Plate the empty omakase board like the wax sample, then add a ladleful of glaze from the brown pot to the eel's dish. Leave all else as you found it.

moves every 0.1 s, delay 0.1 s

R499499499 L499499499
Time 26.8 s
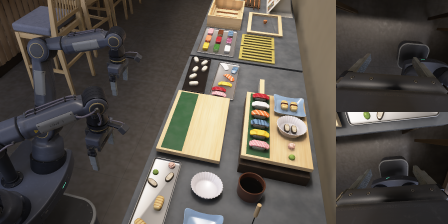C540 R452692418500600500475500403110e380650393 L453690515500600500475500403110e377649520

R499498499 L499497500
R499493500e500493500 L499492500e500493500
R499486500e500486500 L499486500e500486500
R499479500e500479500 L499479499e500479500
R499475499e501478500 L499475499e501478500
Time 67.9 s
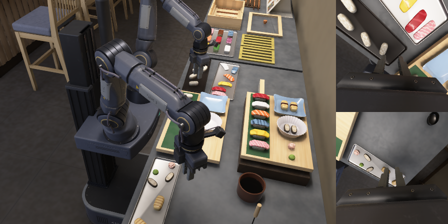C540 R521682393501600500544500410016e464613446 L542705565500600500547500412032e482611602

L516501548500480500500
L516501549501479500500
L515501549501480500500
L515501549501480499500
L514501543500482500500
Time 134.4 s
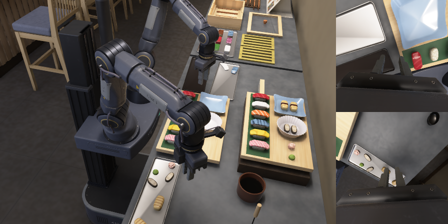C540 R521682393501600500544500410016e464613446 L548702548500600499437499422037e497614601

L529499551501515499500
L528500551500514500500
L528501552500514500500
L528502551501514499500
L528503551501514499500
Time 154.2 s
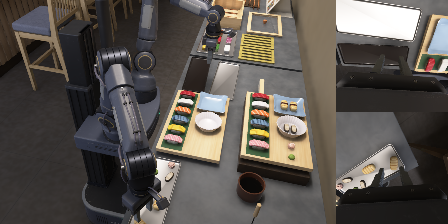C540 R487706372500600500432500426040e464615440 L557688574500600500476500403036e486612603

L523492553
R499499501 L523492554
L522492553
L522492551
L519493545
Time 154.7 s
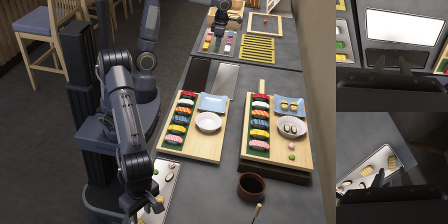C540 R486706372500600500429500429040e465615440 L569684601500600500476500403036e491614605

L515494536e515509510
L508496521
L502499508
hold
hold
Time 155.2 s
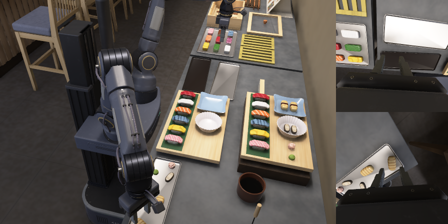C540 R486706372500600500429500429040e464616440 L575682616500600500476500403036e497617608

hold
hold
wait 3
R499512501 L499499500
R499525501
R499531501
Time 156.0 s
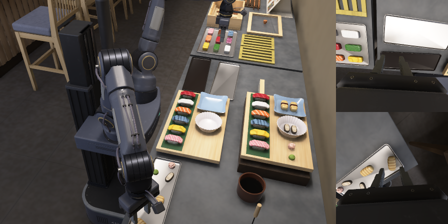C540 R486708372500600500429500429040e465616440 L575682616500600500476500403036e497617608

R499527501
R499520501
R499515501
R499507500
L499500500
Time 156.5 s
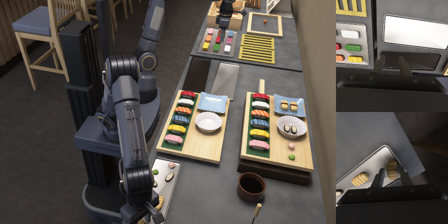C540 R486720372500600500429500429040e470619436 L575682616500600500476500403036e497617608

hold
R499499500500500500483
hold
hold
hold
hold
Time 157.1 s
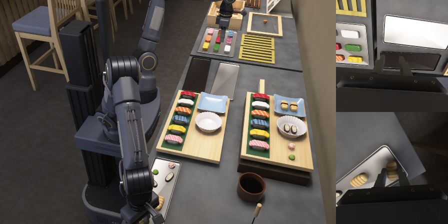C540 R486721372500600500429500429028e470619436 L575682616500600500476500403036e497617608

hold
hold
hold
R499487501499501499500
R500472502499503499500
R503457509500506500500
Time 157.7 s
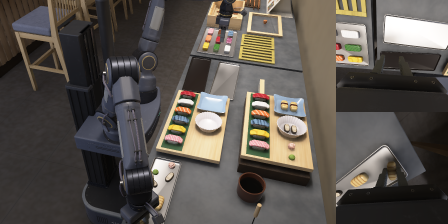C540 R486720372500600500429500429024e469619436 L575682616500600500476500403036e497617608

R508453518501508500500
R514463532500509500500
R519479544500510500500
R522492552500510500500
R523497554501510500500
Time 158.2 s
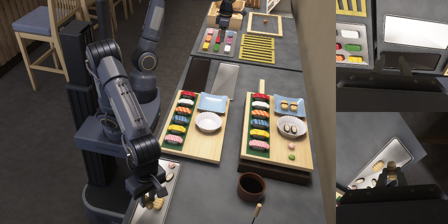C540 R491702384500600499420500440024e454612446 L575682616500600500476500403036e497617608

R523499554501510500500
R523500554501511500500
R523500554500511500500
R523499554500510500500
R523499554501510500500
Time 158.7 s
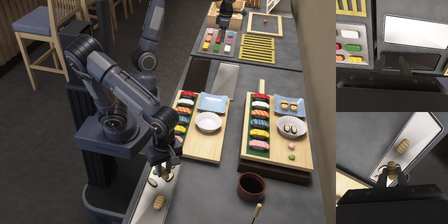C540 R503701411500600499411499455024e441612448 L575682616500600500476500403036e497617608

R523499553501510499500
R523500553501511499500
R523500554501511500500
R523500555501511500500
R523499554500510500500
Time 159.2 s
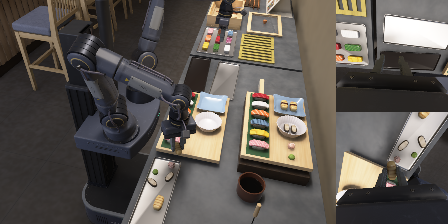C540 R515701439500600499404500472024e444611448 L575682616500600500476500403036e497617608

R522499553500510499500
R523499553501510499500e528495517
R523500552501510500500
R524499554501510500500
R523500553500510500500
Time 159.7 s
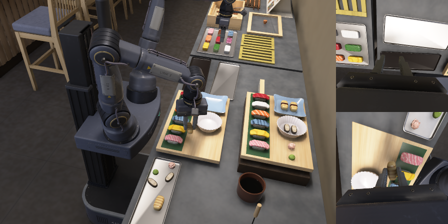C540 R528701467500600499401499489024e458609455 L575682616500600500476500403036e497617608

R523499553500510499500
R523499553501510499500
R523499553501510499500
R523500553501510500500
R523500553500510500500
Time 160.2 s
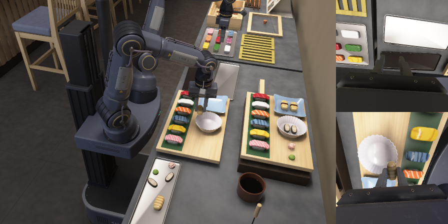C540 R540701494499600499400500507024e473609470 L575682616500600500476500403036e497617608

R521504548500510499500
R518508543500508499500
R511516528501506499500
R506522514501504500500
R501521503
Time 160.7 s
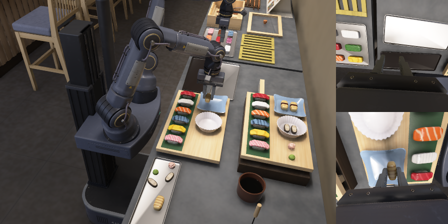C540 R550705517499600499403500522024e485614486 L575682616500600500476500403036e497617608

R500515500500500499509
R499508499500500499500
hold
hold
hold
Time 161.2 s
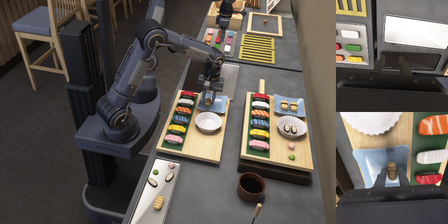C540 R551712519500600499403500524033e488616489 L575682616500600500476500403036e497617608

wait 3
R498499499
R498499498
hold
R499499499
hold
R499497499
R498487496
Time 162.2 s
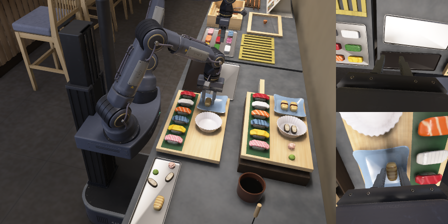C540 R550712518500600499403500524033e488616488 L575682616500600500476500403036e497617608

R495476491
R488475475
R482483459500501500503
R478491448
R477495446
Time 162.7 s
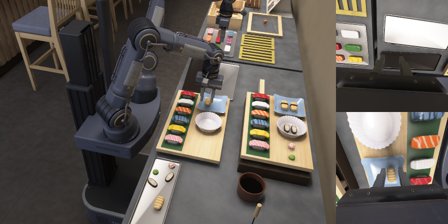C540 R547703509500600499403500524033e481612481 L575682616500600500476500403036e497617608

R477498447
R477499447500501500500
R477499448
R478499447
R478500447
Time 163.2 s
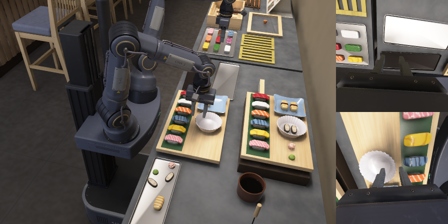C540 R535702482500600500403500526036e467608464 L575682616500600500476500403036e497617608

R478500448500501501500
R477499447
R477499448
R477500447
R477500447499501500500
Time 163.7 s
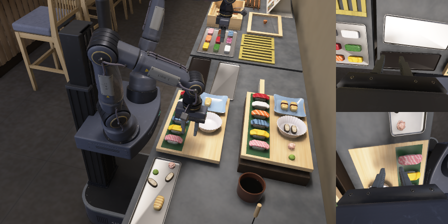C540 R525702455500600500404500526036e454609453 L575682616500600500476500403036e497617608

R477500447
R477501447500501500500
R478502447
R478502448
R478503449499501500500
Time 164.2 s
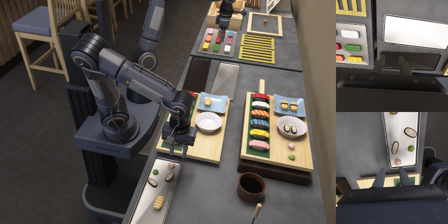C540 R513703428500600501404499528036e446611448 L575682616500600500476500403036e497617608

R478505449
R479506449
R479506451
R481506458
R484505465500501500500
